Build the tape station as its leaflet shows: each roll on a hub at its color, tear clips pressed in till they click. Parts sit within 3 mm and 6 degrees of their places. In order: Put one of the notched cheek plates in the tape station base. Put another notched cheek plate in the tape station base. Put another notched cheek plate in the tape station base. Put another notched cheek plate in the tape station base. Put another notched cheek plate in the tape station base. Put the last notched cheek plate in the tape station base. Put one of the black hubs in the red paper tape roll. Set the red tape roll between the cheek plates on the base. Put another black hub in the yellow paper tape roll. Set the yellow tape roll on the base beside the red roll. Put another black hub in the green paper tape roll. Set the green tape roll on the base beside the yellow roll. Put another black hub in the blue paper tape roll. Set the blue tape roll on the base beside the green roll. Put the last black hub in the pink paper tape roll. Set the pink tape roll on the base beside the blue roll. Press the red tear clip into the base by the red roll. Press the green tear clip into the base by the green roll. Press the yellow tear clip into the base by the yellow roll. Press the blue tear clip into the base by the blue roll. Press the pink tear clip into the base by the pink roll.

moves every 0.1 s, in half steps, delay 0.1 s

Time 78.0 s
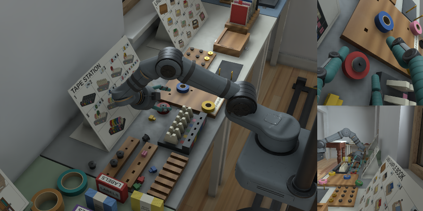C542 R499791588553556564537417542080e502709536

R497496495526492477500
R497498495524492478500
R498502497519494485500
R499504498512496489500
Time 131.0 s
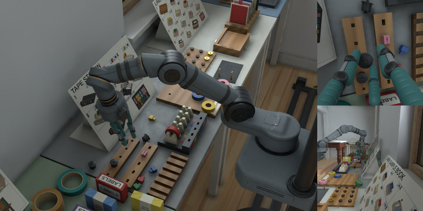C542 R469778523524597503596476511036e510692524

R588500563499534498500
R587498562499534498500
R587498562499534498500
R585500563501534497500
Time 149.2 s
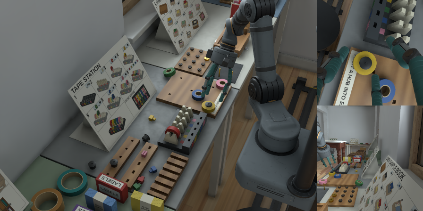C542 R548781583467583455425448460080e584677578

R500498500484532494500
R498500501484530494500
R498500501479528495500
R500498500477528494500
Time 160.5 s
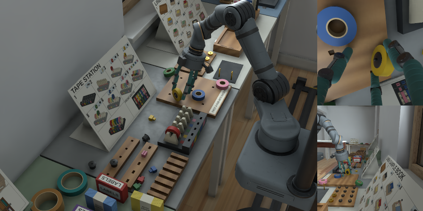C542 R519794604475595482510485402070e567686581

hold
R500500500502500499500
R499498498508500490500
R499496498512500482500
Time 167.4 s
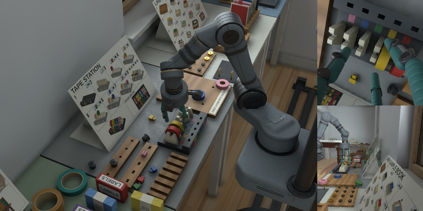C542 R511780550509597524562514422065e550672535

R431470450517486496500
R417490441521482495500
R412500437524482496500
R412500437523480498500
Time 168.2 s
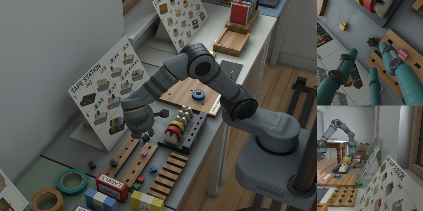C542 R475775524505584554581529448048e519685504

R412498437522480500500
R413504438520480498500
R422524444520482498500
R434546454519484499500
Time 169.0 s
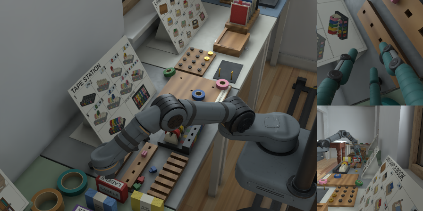C542 R452787507495570571589535471048e501709479

hold
hold
R499508498
R501514497
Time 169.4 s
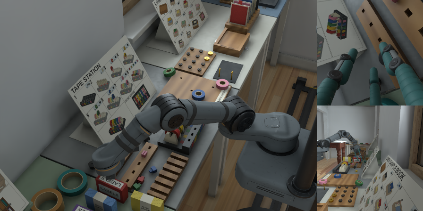C542 R452788506495571571589535471048e501709479

R501518497
R500520500
R500518500
R501512497
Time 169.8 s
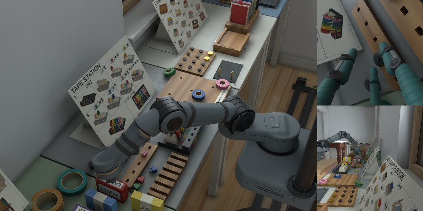C542 R452792506495571571589535471048e501711478

R501506497
hold
hold
R500500500499500498481
hold
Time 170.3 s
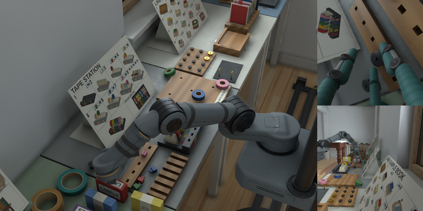C542 R452793506495571571589535471048e500712478

hold
hold
hold
hold
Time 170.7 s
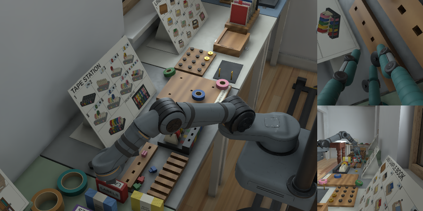C542 R452793506496571570589535471036e500712478

R500500500500500500491
hold
hold
hold
R500476500
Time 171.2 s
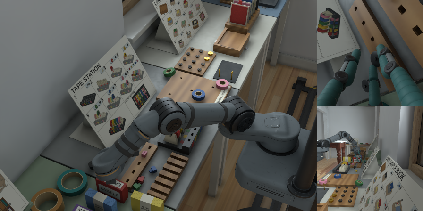C542 R452793506496571570589535471036e500712478

R501456509
R514462541499500498500e516466540
R528480578498500497500
R532492599497498495500
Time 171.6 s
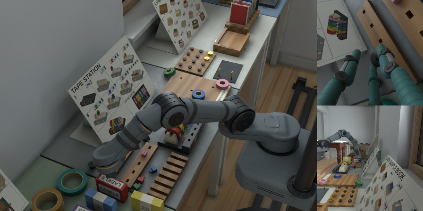C542 R454786512495571570589534471036e504704486

R535498600495498493500
R536500597497498492500
R536500597497498492500
R534500598495498493500
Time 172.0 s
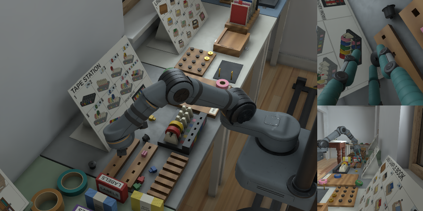C542 R462785537497573568592529473036e509696503

R534500598495498493500
R535500600497498492500
R534500598497498492500
R534500598495498493500
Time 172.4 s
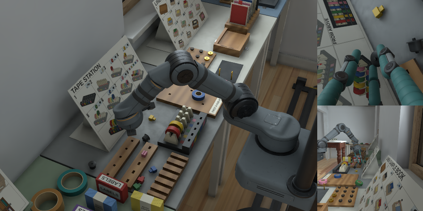C542 R469785556500575566593524473036e514691519

R534498598497498495500
R535500600497498495500
R534500598497498495500
R535500600497498492500
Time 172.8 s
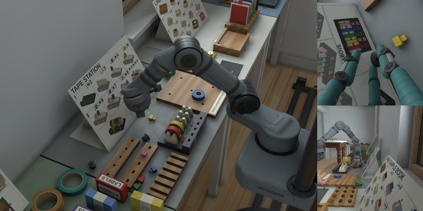C542 R476785578502577563595519474036e519688534

R534500598497498492500
R534500598497498495500
R535498600497496495500
R535498600498496494500
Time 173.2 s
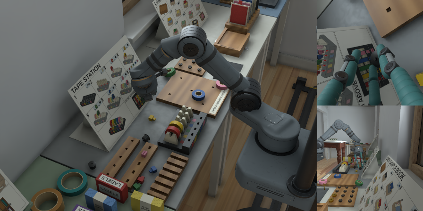C542 R484785600505579561596513476036e524688548

R534500598498498494500
R533500596497498495500
R534500598497496495500
R534500598499496496500
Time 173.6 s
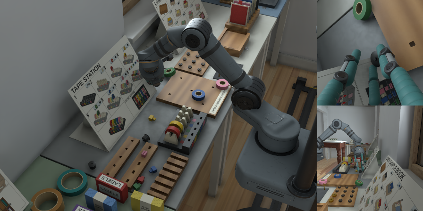C542 R491785622507581559597508477036e529690561

R534500598499498496500
R532500599498496494500
R532500595497496495500
R524510569498498497500
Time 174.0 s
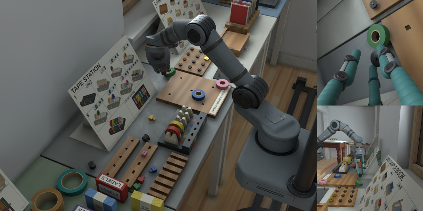C542 R500786647510582557598502480036e533695573

R513520540
R503514515
hold
R500498500
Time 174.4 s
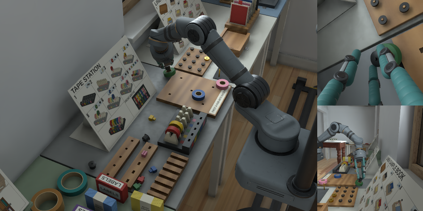C542 R502789652510582557598501480036e533698577

R500500500
hold
R501504497
R502506496
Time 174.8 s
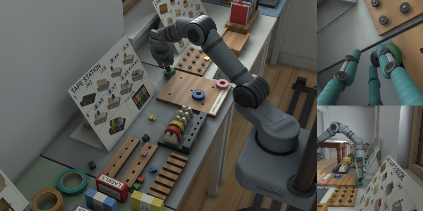C542 R502789652510582557598501480036e533698577

R503508498502498499500
R503510498
R503512498500500500500
R503512498
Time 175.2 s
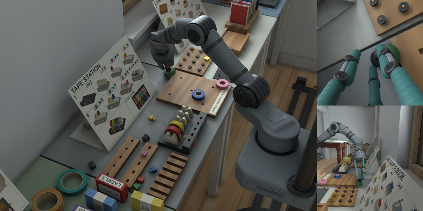C542 R502790652510581557598501481036e533699577

R503512498
R503510498
hold
hold
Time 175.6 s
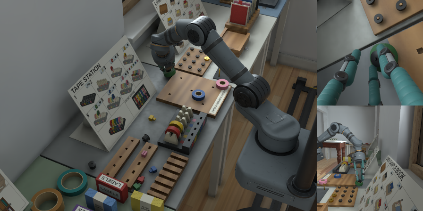C542 R503793651510581557598501481036e533699577

R500500500
hold
R500500500500500500510
hold
R499498503
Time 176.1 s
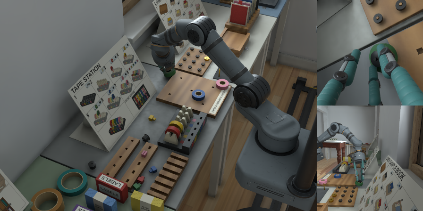C542 R503793651510581557598501481043e533699577

hold
R498498501500500500534
R500488500504498502500
R500478500508494504500e520482494
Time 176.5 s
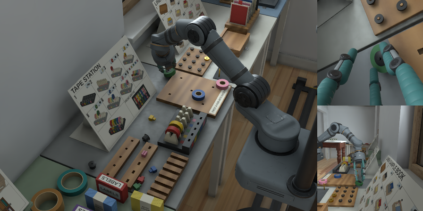C542 R503791651509580559598503482061e533698577

R503482501516488506500e528480491
R507494500523484508500
R502500496525480512500
R502500496525480512500
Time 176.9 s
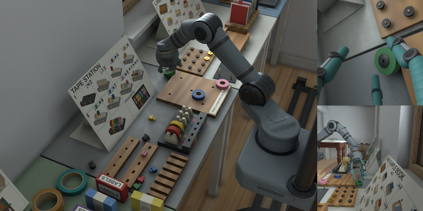C542 R504789651497571571599510494080e540695575

R503498498526480513500
R501498497524480513500
R498502497517484510500
R498504497512490506500
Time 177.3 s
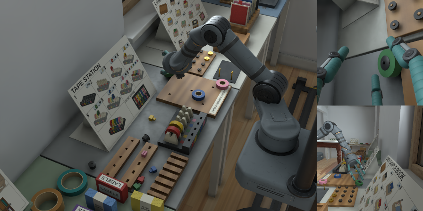C542 R504789651480556581598519511080e547699575

R499504498508494504500
R500502500
hold
hold
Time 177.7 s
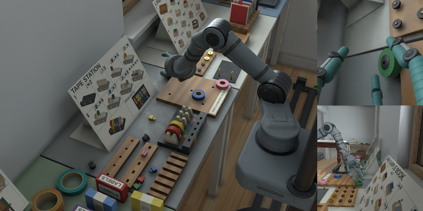C542 R504790650478553582597520513080e548700574

R498506501
R498512501498502501500
R500518500
R500520500
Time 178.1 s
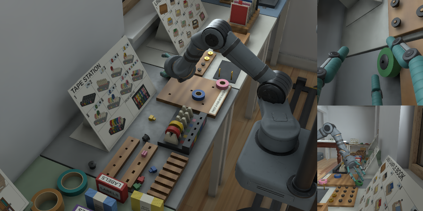C542 R504792651478554581597520512080e547702575

R502516499
R502514499
hold
R499502498
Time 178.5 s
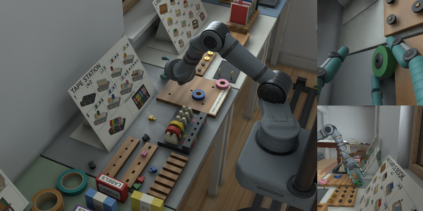C542 R504795651479554582597520512080e546704576

hold
R502500499499500498479
R500500500
hold
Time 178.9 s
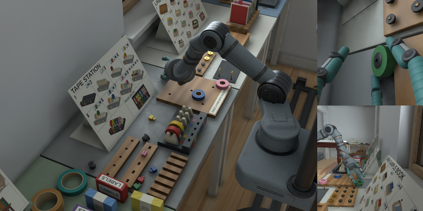C542 R504795650479554581597520512072e546704575

R500500500
hold
hold
hold
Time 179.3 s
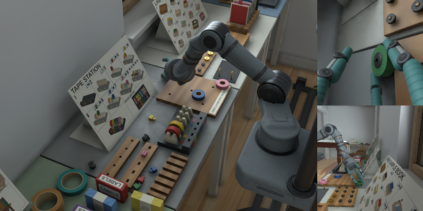C542 R504795650479554581597520512067e546704575

R500500500500500500490
hold
hold
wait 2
R500476500
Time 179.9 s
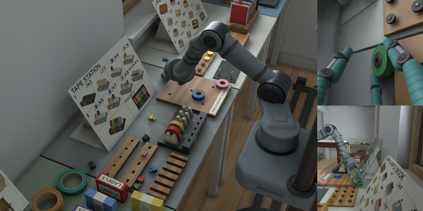C542 R504795650479554581597520512066e546704575

R502454499
R506452488491506501500
R511462478482512503500
R513478469474516501500
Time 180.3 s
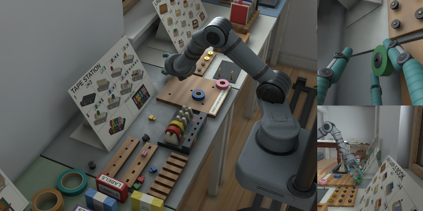C542 R505786649480558579597521509066e549694572

R514496464470518502500
R513504462468518503500
R514504464468518503500
R514504464468518503500
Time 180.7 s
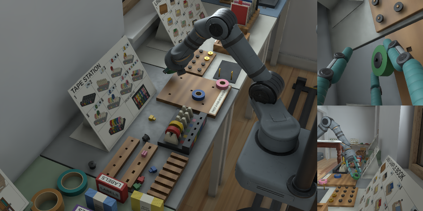C542 R508785641489574566597523491066e550686570

R514504461468518503500
R514502461468518503500
R513502462467518501500
R513504462467518501500
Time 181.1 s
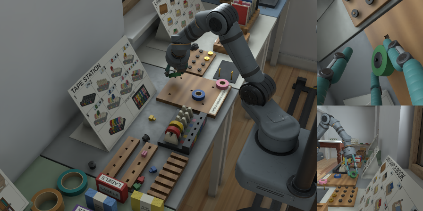C542 R512785633494588548594521472066e550682569

R511506460466518504500
R513504459466518504500
R514502461466518504500
R514502461466518504500
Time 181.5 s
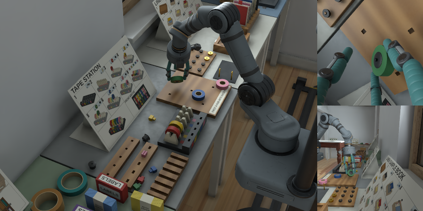C542 R515786623497597523588513454066e552682572

R514502461466518504500
R513502459468518503500
R511502460468518503500
R511502460466518504500
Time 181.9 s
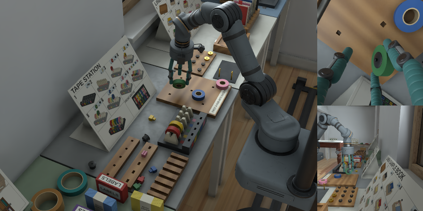C542 R517786615497600502581504442066e554684576

R513502462466518504500
R514502461468516503500
R512506465470516502500
R507522475478512503500
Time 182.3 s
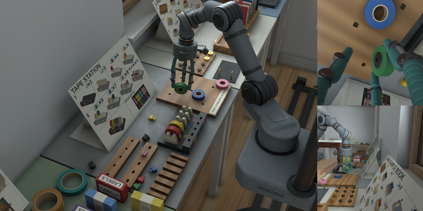C542 R520786607493597478573490432066e557687582

R504534485488506501500
R503524493496502501500
R502508499
R501500502
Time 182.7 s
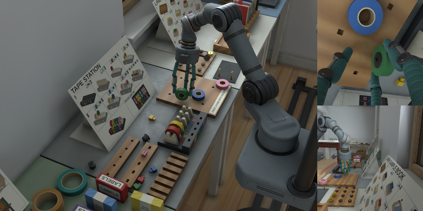C542 R520791604491595470570485430066e556690585

hold
hold
R500504500
R500510500
R500512500
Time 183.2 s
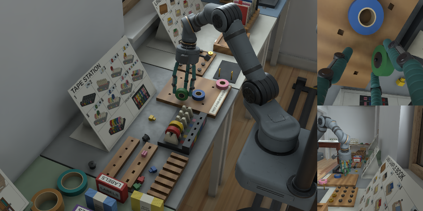C542 R521793604491595471570485430066e556690585

R500510500
R500504500500502500500
R500500500500502500510
R500500500500500500509
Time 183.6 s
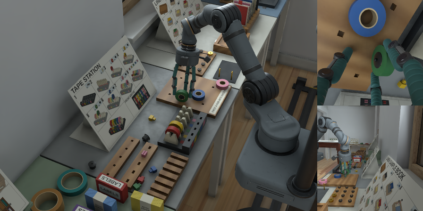C542 R520794604491595471570485430066e556691586

hold
hold
R500500500502500499500
R498498501510500498500
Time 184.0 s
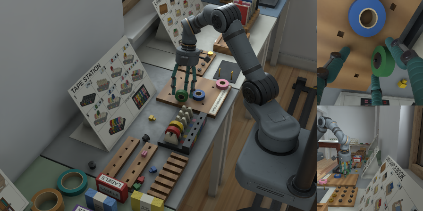C542 R521794604491595471570485430075e556691586

R499496498521500495500
R499494496528500491500
R501494497531500488500
R499494498532498490500
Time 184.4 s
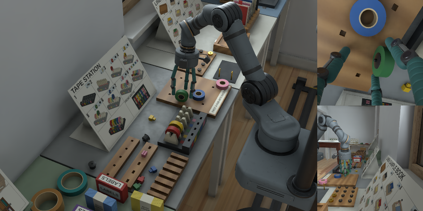C542 R520793604496599487569493428075e554684576

R499494498532498490500
R499494498532500490500
R499494498532500490500
R499496498528500491500
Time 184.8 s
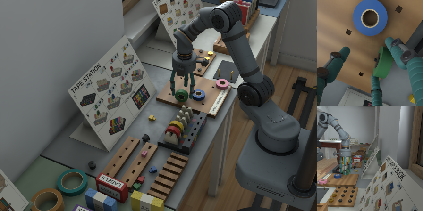C542 R520792604503599511569506428075e551679565

R499496498520500494500
R499498498509500496500
hold
hold
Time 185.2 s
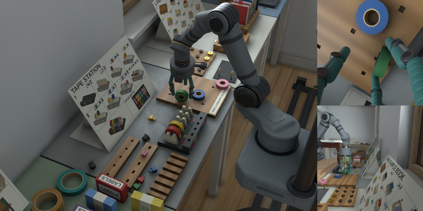C542 R520791603506597523570512429075e549678561

hold
hold
R500500500502500499484
hold
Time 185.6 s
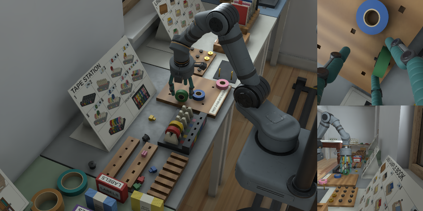C542 R520791603507597524570512429075e549678561

R500500500500500500500
hold
hold
hold
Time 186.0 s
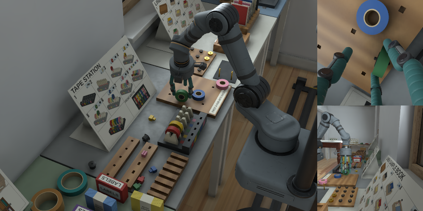C542 R520791603507597524570512429067e549678561

hold
R500500500500500500490
hold
hold
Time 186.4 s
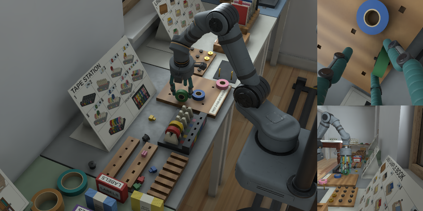C542 R520791603507597524570512429066e549678561

hold
hold
R502476499
R502450496
R498428480500502500500
